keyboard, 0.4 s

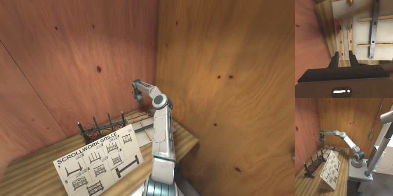R -79 562 800, 3 98 17, 45 14 -88, 31. Base. Camera 790, 0 54 84, 100 0 0

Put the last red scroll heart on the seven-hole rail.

> d51 f57 w51 i1 q1
